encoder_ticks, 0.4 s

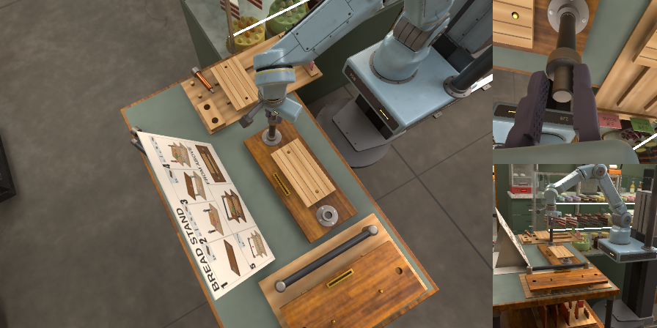R joints -13 31 -16 94 -8 66 128, 588 20 172, 1 0 -100, 47 -88 1, 24. Torso joints 523. Base. Camera 799 329 853, -11 -30 -95, -87 49 -5
1895,2402,1862,3117,1957,2795,3507,24,523,0,0,2048

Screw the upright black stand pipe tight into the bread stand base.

1988,2402,2012,3100,1864,2796,2981,24,523,0,0,2048
